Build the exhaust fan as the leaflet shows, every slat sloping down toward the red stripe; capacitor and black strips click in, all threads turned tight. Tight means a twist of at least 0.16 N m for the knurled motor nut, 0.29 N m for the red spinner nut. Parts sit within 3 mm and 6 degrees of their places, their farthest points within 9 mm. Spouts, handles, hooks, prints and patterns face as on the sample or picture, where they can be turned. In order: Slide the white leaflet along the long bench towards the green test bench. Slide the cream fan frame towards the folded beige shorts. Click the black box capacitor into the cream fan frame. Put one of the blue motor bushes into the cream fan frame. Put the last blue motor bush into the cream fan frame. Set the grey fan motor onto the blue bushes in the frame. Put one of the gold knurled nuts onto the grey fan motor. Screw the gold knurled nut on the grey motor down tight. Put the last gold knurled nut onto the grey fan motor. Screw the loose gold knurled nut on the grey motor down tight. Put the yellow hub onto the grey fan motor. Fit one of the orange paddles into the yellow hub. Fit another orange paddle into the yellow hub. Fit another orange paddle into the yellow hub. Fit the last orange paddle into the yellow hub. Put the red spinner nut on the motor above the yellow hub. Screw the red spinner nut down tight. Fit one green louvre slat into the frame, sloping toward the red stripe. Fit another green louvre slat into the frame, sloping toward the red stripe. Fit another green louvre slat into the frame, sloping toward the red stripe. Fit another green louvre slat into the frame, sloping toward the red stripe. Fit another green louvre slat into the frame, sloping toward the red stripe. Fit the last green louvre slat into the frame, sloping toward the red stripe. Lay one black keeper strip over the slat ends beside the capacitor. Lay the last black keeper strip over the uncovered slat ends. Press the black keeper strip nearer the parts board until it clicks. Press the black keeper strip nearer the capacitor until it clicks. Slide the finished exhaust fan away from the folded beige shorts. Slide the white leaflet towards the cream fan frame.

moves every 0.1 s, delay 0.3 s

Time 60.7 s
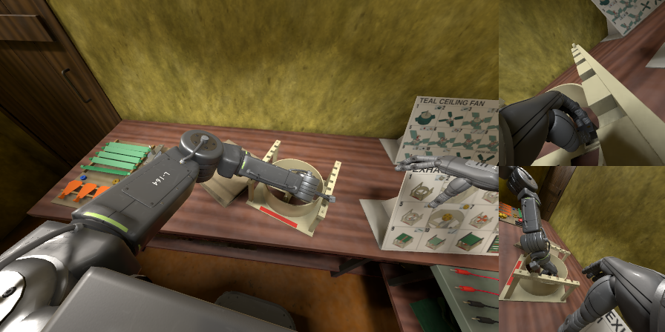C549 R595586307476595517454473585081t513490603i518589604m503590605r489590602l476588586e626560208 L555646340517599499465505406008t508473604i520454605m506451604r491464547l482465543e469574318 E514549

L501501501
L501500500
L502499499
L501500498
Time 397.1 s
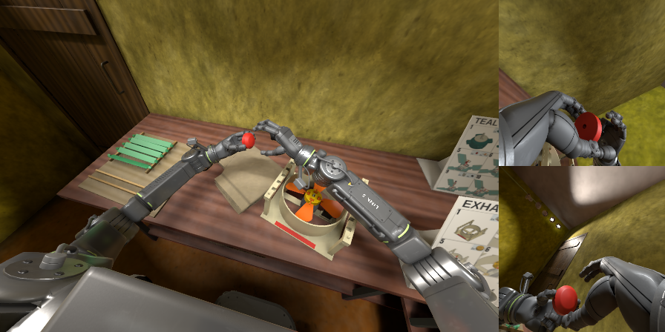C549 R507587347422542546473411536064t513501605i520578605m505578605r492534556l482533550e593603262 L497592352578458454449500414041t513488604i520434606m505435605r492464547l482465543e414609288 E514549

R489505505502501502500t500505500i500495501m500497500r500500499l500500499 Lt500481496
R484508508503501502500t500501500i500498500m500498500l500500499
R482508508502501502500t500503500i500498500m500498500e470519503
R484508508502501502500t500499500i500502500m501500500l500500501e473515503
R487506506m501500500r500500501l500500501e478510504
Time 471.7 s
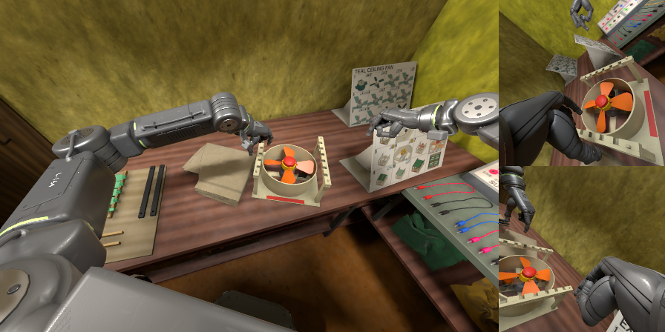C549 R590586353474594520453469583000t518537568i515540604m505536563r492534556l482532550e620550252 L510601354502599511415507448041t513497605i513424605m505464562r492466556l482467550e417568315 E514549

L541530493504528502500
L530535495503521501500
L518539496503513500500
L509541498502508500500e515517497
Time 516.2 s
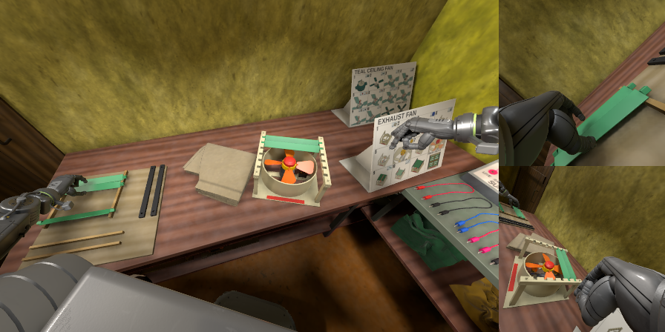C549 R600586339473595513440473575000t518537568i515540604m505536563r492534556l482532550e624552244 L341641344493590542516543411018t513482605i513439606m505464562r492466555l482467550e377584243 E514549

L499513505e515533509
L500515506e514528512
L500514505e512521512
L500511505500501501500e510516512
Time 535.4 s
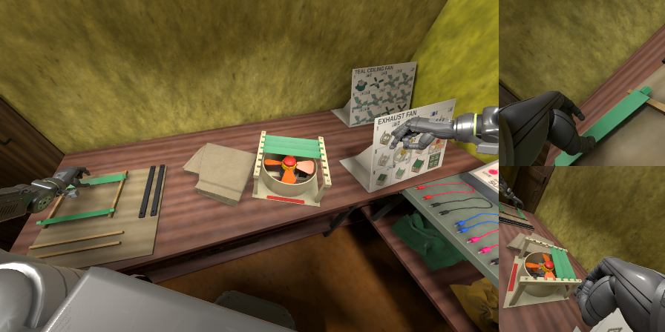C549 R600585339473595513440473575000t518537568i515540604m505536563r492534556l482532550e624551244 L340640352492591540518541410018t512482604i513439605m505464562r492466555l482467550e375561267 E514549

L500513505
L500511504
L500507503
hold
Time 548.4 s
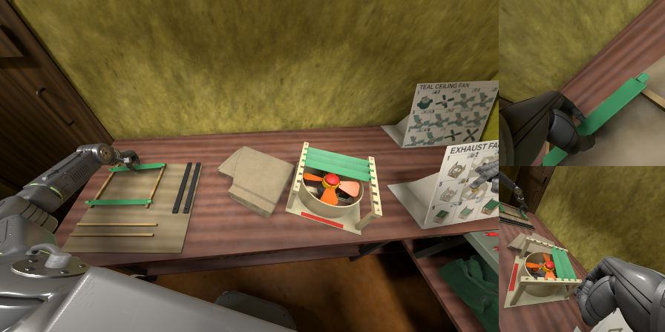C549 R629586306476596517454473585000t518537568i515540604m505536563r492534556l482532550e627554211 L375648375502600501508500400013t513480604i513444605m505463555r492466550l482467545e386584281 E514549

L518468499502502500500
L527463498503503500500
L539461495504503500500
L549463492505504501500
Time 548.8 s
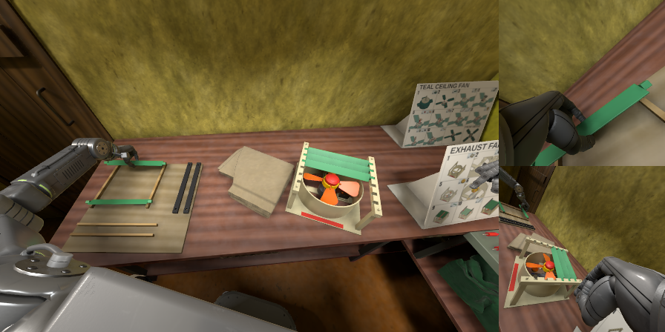C549 R629586306476596517454473585000t518537568i515540604m505536563r492534556l482532550e627554211 L377641375502600502507502400014t512480604i513444605m505463555r491465549l482467544e383580279 E514549

L558468489505504501500
L565473486505504500500
L569476485505504500500
L571478484505504500500
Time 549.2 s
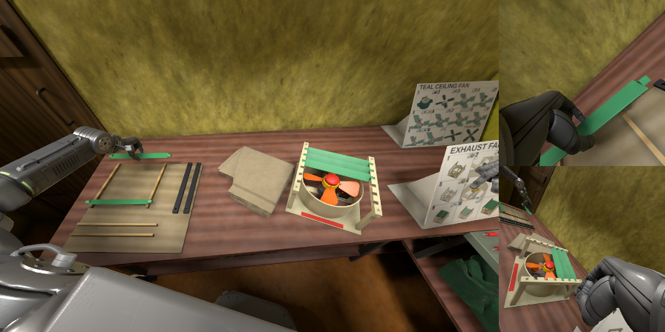C549 R629586306476596517454473585000t518537568i515540604m505536563r492534556l482532550e627554211 L388629374501600506504506400014t513480604i513444605m505463554r492465549l482466544e379571276 E514549

L571478484505504500500
L571478484505504499500
L570478484505505499500
L568479485505505499500e515530516
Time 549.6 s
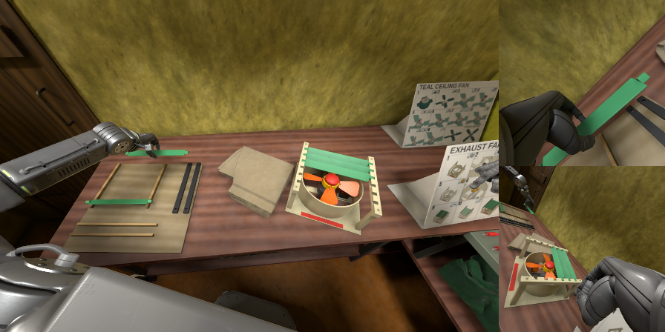C549 R629586306476596517454473585000t518537568i515540604m505536563r492534556l482532550e627554211 L409621370500599511499511401014t513480604i513444605m505463554r492465549l482466544e378567274 E514549

L563481486504504500500e518530519
L555483488504503500500
L543486490503503500500
L531490492
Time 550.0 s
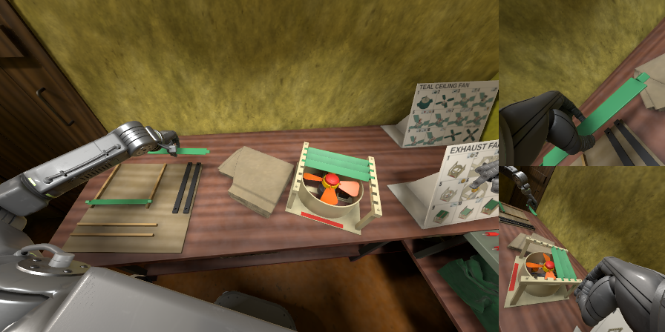C549 R629585306476596517454473585000t518537568i515540604m505536563r492534556l482532550e627554211 L435613365501598517494517402014t513480604i513444605m505463554r492465549l482466544e381574277 E514549

L519494494
L510497497501501499500
hold
hold
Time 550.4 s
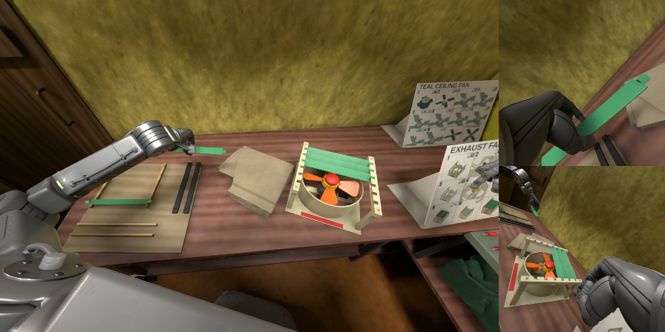C549 R629586306476595517454473585000t518537568i515540604m505536563r492534556l482532550e627554211 L448609362501598520491520402014t513480604i513444605m505463554r492465549l482466544e386582283 E514549

hold
hold
hold
hold
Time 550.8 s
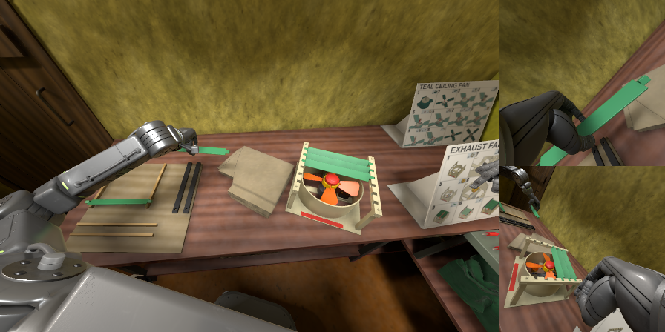C549 R629585306476595517454473585000t518537568i515540604m505536563r492534556l482532550e627554211 L450608362502598521491521403014t513480604i513444605m505463554r492465549l482466544e388584284 E514549

L498500499
hold
hold
hold
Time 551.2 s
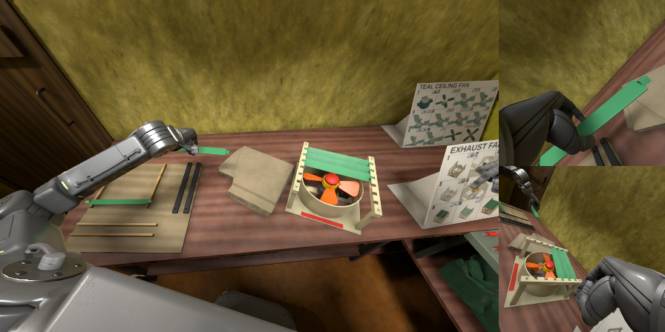C549 R629586306476595517454473585000t518537568i515540604m505536563r492534556l482532550e627554211 L450608362502598521491521403014t513480604i513444605m505463554r492465549l482466544e388584284 E514549

hold
B496498498
B485493492
B470486484
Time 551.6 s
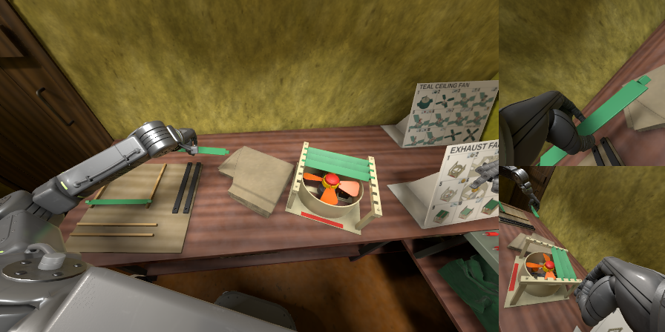C549 R629585306476595517454473585000t518537568i515540604m505536563r492534556l482532550e627554211 L450609362502598521491521403014t513480604i513444605m505463554r492465549l482466544e387584284 E514549

B459481478
B454479476
B458481478
B469486484
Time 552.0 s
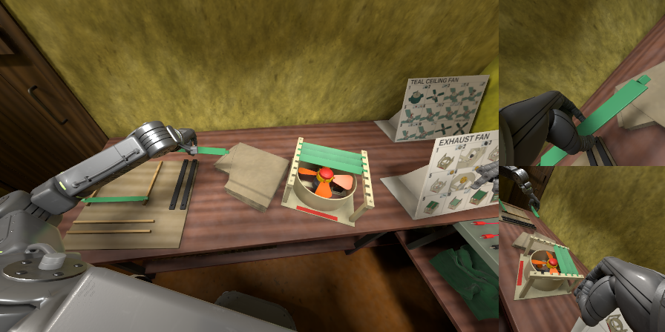C549 R629585304476596517454474585000t518537568i515540604m505536563r492534556l482532550e627554211 L450609360503598520491521403014t513480604i513444605m505463554r492465549l482466544e387583282 E514549

B485493492
hold
hold
hold
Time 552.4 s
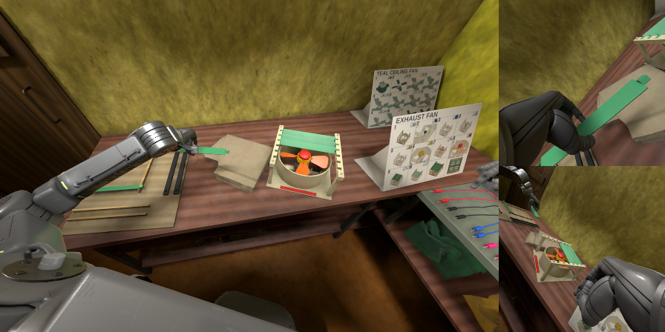C548 R629585307476595518455472585000t518537568i515540604m505536563r492534556l482532550e626554215 L450608363502598522491522403014t513480604i513444605m505463554r492465549l482466544e386584288 E514549

hold
hold
hold
hold
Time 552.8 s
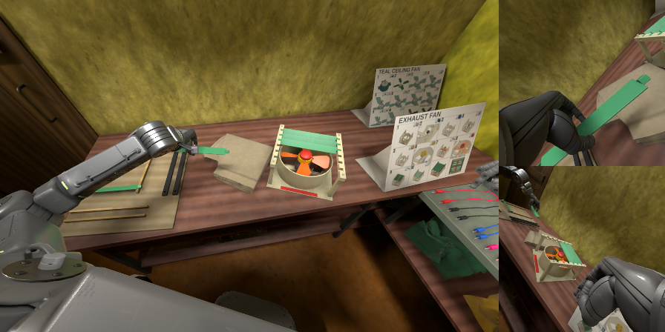C549 R629586306476596517454474585000t518537568i515540604m505536563r492534556l482532550e627554210 L450609362502598521491521403014t513480604i513444605m505463554r492465549l482466544e388584283 E514549

hold
hold
hold
hold
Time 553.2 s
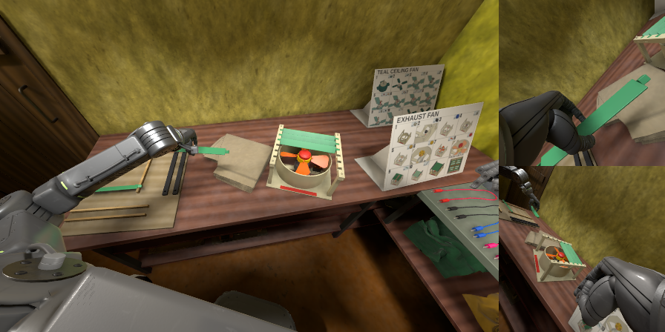C549 R629585306476595517454473585000t518537568i515540604m505536563r492534556l482532550e627554211 L450609362502598521491521403014t513480604i513444605m505463554r492465549l482466544e387584284 E514549

L508499499
L518499501501501500500
L536499503502502500500e525517522
L551497505e531513532
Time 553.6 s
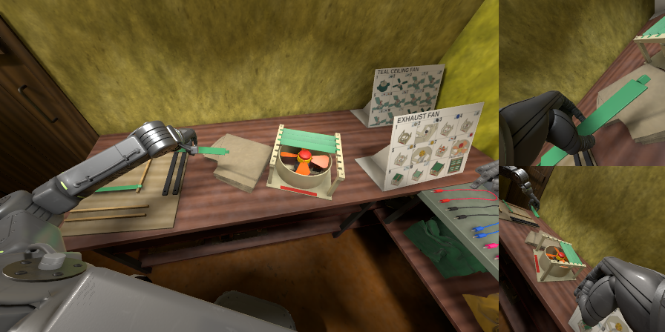C549 R629585306476595517454473585000t518537568i515540604m505536563r492534556l482532550e627554211 L450609362502598521491521403014t513480604i513444605m505463554r492465549l482466544e387583284 E514549

L564497505503503499500e538504541
L572496506503503499500e542495547
L575496506504504499500e546487548
L576496506504504499500e550480548
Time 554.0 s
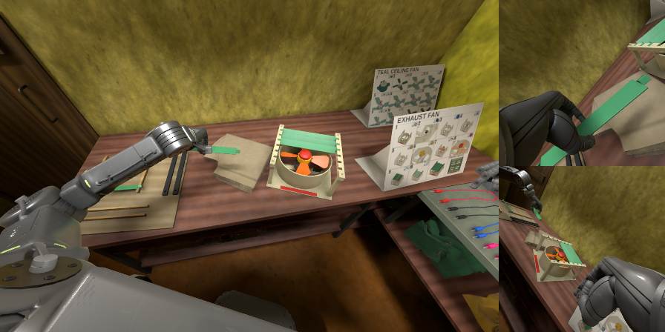C549 R629586306476596517454473585000t518537568i515540604m505536563r492534556l482532550e627554211 L462608363503597522489523403014t513480604i513444605m505463554r492465549l482466544e394588289 E514549

L577496506504504499500e554474546
L577496506504504499500e557469543
L576495506e560464539
L576495506503503499500e564467532
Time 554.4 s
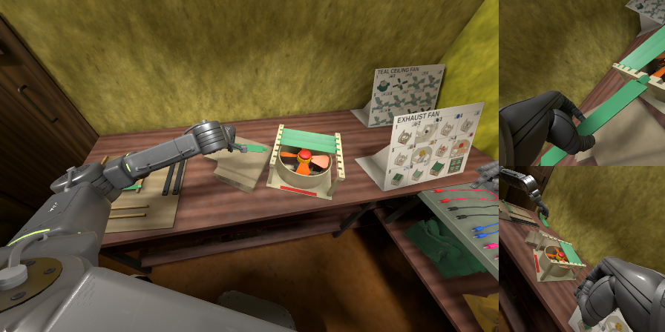C549 R629586306476596517454473585000t518537568i515540604m505536563r492534556l482532550e626554211 L483608365504597525486526404014t513480604i513444605m505463554r492465549l482466544e408585305 E514549

L575495506504503499500e567478523
L576496506504504499500e570489515
L576497506504504499500e573495508
L577498506503504499500
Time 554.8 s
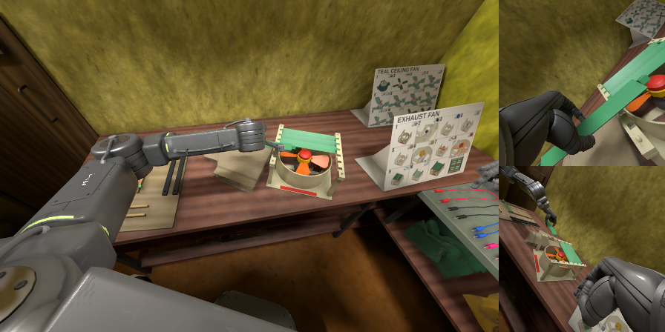C549 R629585306476596517454473585000t518537568i515540604m505536563r492534556l482532550e626554211 L509606368505596529483529406014t513480604i513444605m505463554r492465549l482466544e427575318 E514549

L575500506503504498500
L571505505503504498500
L554515503503503498500
L535525501503503498500
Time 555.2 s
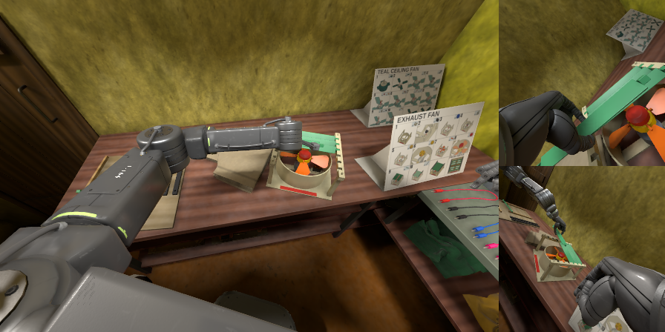C549 R629586306476596517454473585000t518537568i515540604m505536563r492534556l482532550e626554210 L537606370507594533479533408014t513480604i513444605m505463554r492465549l482466544e450572321 E514549

L516529500
L505525499e509512494
L500516499e505506497
L499508499
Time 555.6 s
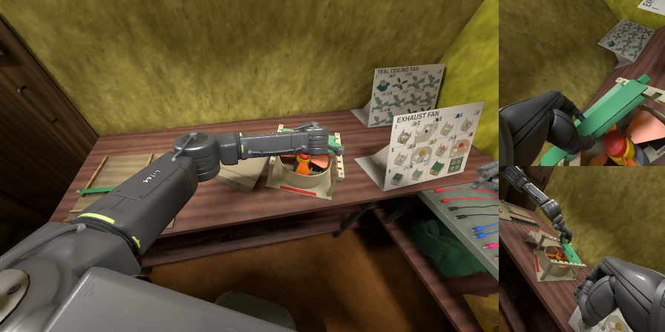C549 R628586306476595517454473585000t518537568i515540604m505536563r492534556l482532550e626554210 L554610372509593535476537410014t513480604i513444605m505463554r492465549l482466544e468574318 E514549

hold
hold
hold
hold
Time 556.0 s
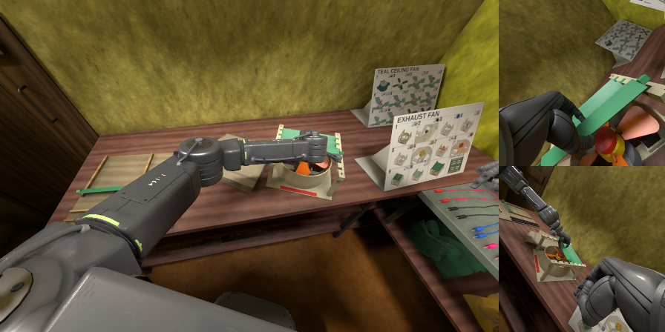C549 R629585306476595517454473585000t518537568i515540604m505536563r492534556l482532550e626554210 L555616372510593536476537410014t513480604i513444605m505463554r492465549l482466544e471576317 E514549

hold
hold
hold
L499498499
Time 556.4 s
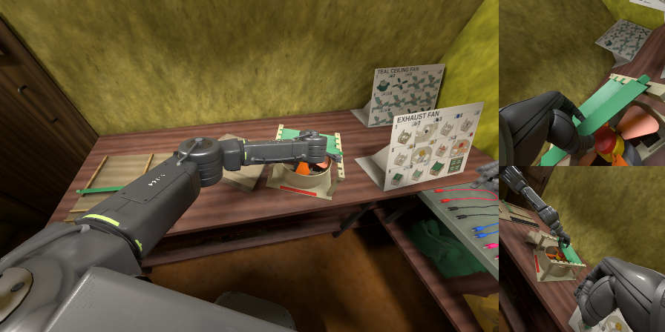C549 R629586306476595517454473585000t518537568i515540604m505536563r492534556l482532550e626554210 L555616372510593536476537410014t513480604i513444605m505463554r492465549l482466544e470577317 E514549

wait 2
L498501501499500501500
L497504502
L497505502499499501500
L497506501
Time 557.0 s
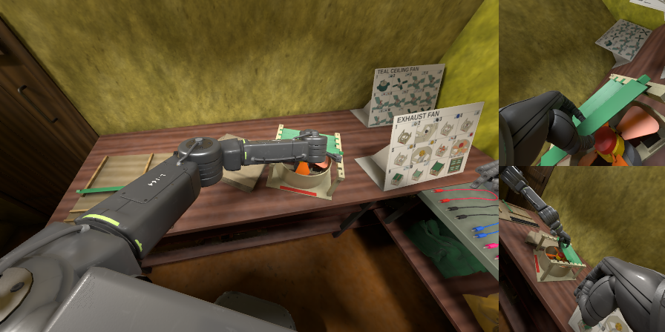C549 R629586306476595517454473585000t518537568i515540604m505536563r492534556l482532550e626554210 L555616372510593536476537410014t513480604i513444605m505463554r492465549l482466544e470576317 E514549

L498505500
L499504499
L500502499
L501501498
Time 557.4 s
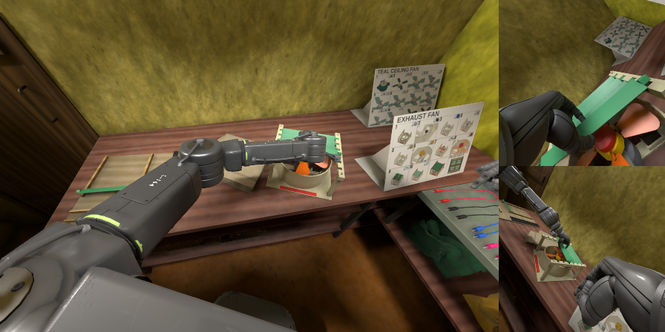C549 R629586306476595517454473585000t518537568i515540604m505536563r492534556l482532550e626554210 L555618373509593535476536410014t513480604i513444605m505463554r492465549l482466544e471577316 E514549

hold
L500500499499500499500
L500500499
L500501500
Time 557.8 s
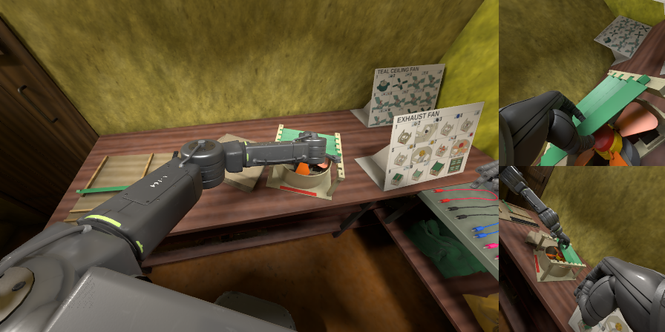C549 R629586306476595517454473585000t518537568i515540604m505536563r492534556l482532550e626554210 L555619373509593535476536410014t512480604i513444605m505463554r492465549l482466544e472577316 E514549

L499501500500500499500
L499501501
L498500501502500499500
L498500501504500499500
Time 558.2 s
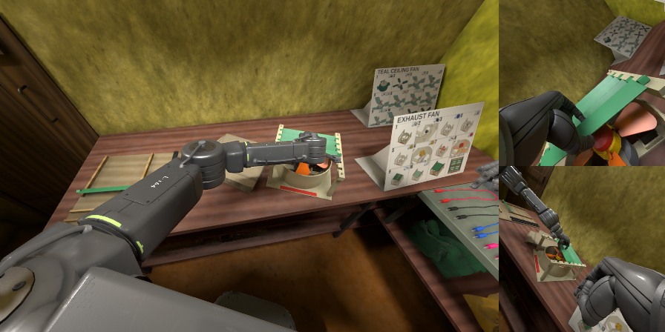C549 R629585306476595517454473585000t518537568i515540604m505536563r492534556l482532550e626554210 L555619373509594534476535409014t512480604i513444605m505463554r492465549l482466544e472578316 E514549

hold
hold
L499499499
hold
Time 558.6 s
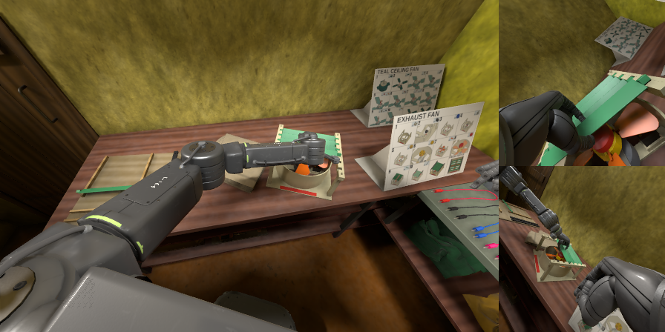C549 R629586306476595517454473585000t518537568i515540604m505536563r492534556l482532550e626554211 L555620373510593536477538410014t512480604i513444605m505463554r492465549l482466544e472578316 E514549

hold
L499500499505500499500
L498500498510500498500
L498501497513500497500
L498502497514500496500
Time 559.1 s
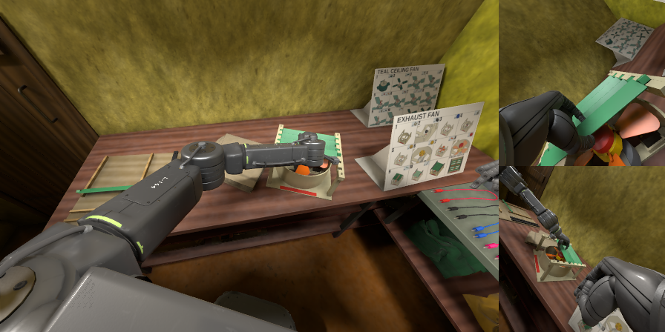C549 R629586306476595517454473585000t518537568i515540604m505536563r492534556l482532550e626554210 L555620373510592537477539411014t512480604i513444605m505463554r492465549l482466544e472579316 E514549

L498502497514500496500
L498502497513500496500
L498502497513500497500e501506497
L498503497512500497500
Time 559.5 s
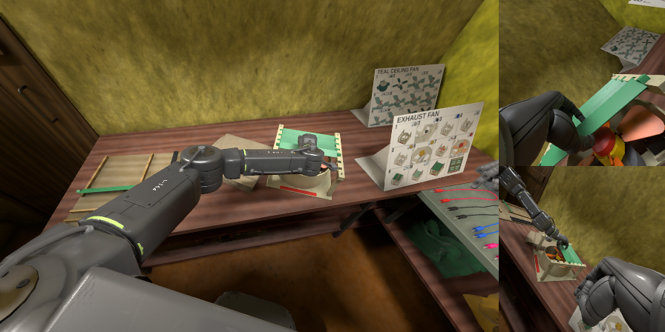C549 R629586306476595517454473585000t518537568i515540604m505536563r492534556l482532550e626554211 L555620373513587548478550416014t513480604i513444605m505463554r492465549l482466544e470581315 E514549

L498503497511500497500
L498502497510500497500t501493499i501505499
L499501498t500498500i500502500
L499500498504501499500t500501500i500499500
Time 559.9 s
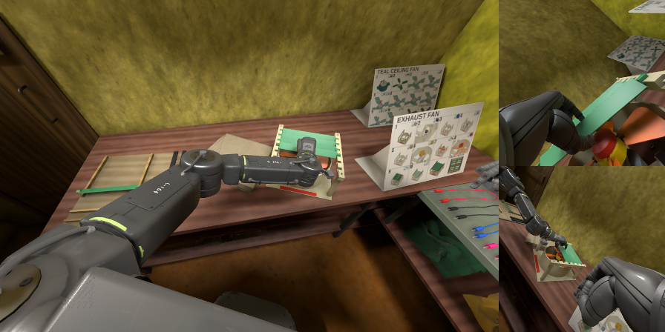C549 R629586306476595517454473585000t518537568i515540604m505536563r492534556l482532550e626554210 L555621373516577561480563425013t513480604i513445605m505463554r492465549l482466544e470584314 E514549

Lt500501500i500499500
Lt500502500i500498500
Lt500502500i500498500
Lt500502500i500498500
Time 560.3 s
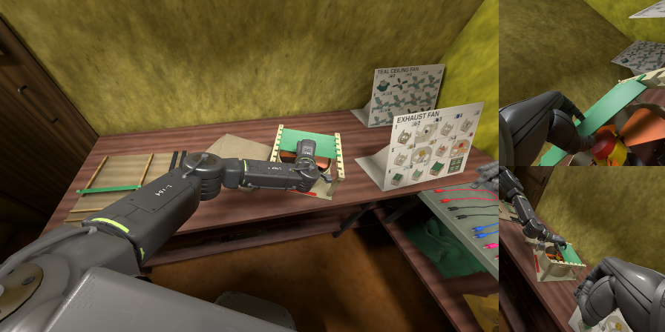C549 R629586306476595517454473585000t518537568i515540604m505536563r492534556l482532550e626554210 L555621373518572567482569430015t513481605i513443606m505463554r492465549l482466544e470586313 E514549

L499499499500499500500
hold
hold
Lt500499500i500499500m500501503r500500502l500500501
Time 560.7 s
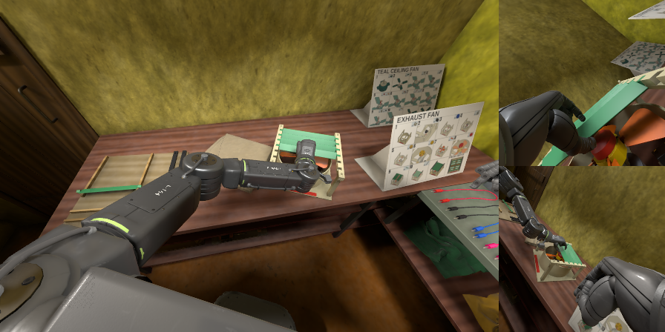C549 R629586306476595517454473585000t518537568i515540604m505536563r492534556l482532550e626554211 L555621373518572567481569430019t512484605i513441605m505463554r492465549l482466544e470586314 E514549

Li500498500m500500505r500501504l500500503
L498496498497500500500m500501506r500500503
L497490494493500501500m500500504r500500502l500500502
L496482491490500502500r500500502l500500501
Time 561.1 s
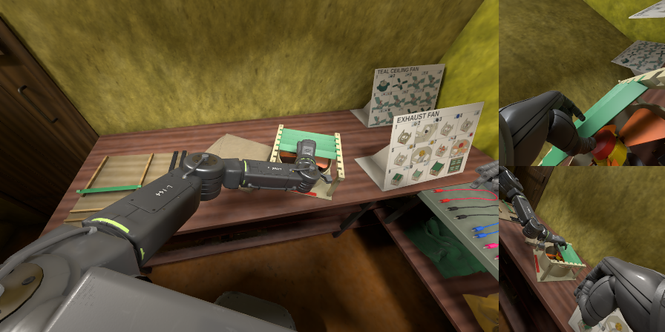C549 R629586306476595517454473585000t518537568i515540604m505536563r492534556l482532550e626554211 L555621373518572567482569430019t512484605i513440605m505463555r492465549l482466545e470586313 E514549

L496474490488500503500
L493465492488499503500m500500501l500500501e492478511
L488457494488498503500r500500501e488474512
L473460496488497503500t500499500i500501500m500500501e477476513
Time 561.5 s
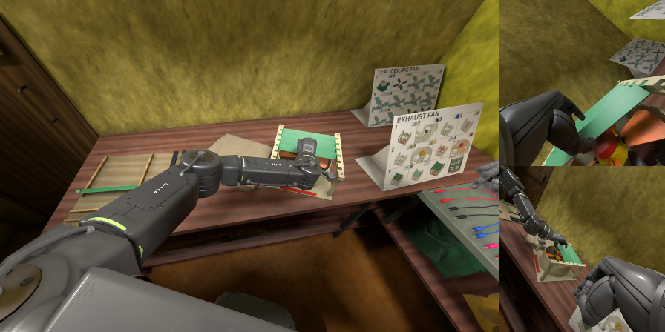C549 R628586306476595517454473585000t518537568i515540604m505536563r492534556l482532550e626554210 L554618371517577561481564425019t512483605i513438606m505463561r492465553l482466548e469584314 E514549

L453472495488496503500m500500501l500500501e460484512
L436488495488496503500r500501501e445490510
L426500494489496503500e436497505
L423508494489496502500l501501501e434499500
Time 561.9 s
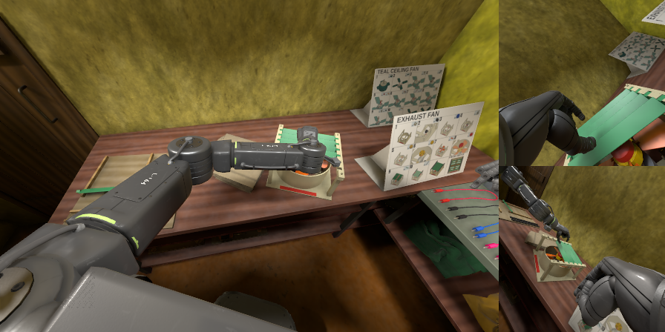C549 R628586306476595517454473585000t518537568i515540604m505536563r492534556l482532550e626554211 L551608369513584552480554418019t512483605i513439606m505463561r492465554l481466548e464577318 E514549

L423512493489496502500e434500495
L423513493489496502500e433499490
L422514493489496502500e435497486
L422514493489496502500e436496481
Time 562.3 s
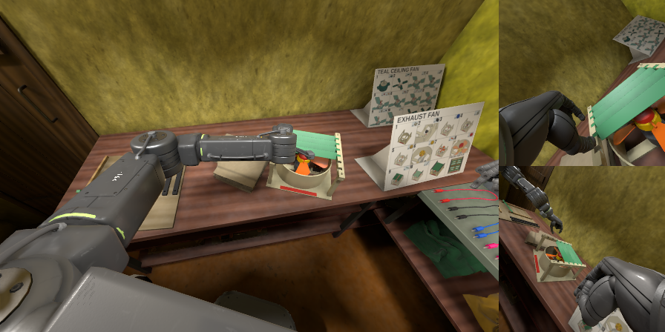C549 R629585306476595517454473585000t518537568i515540604m505536563r492534556l482532550e626554210 L527606367509591540483541410018t513482605i513439606m505463562r492466555l482467550e445575321 E514549

L422514493489496502500e437493477
L422514493489496502500e440492473
L422514494489496502500e443489470
L422514494489496502500e445488466
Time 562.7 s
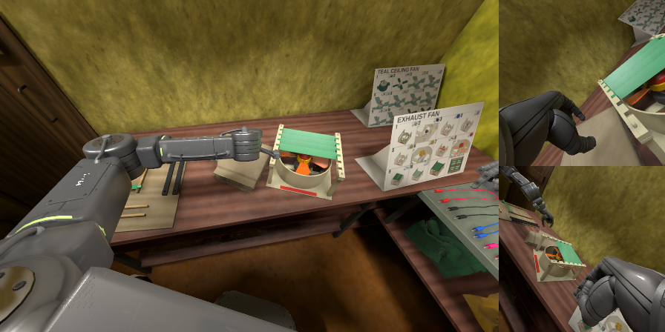C549 R629585306476595517454473585000t518537568i515540604m505536563r492534556l482532550e626554211 L505610365506595531486531406018t513482605i513439606m505463562r492466555l482467550e423574317 E514549

L423514493489496502500e449486464
L423513493489496501500
L423513493489496501500
L423513494490496501500
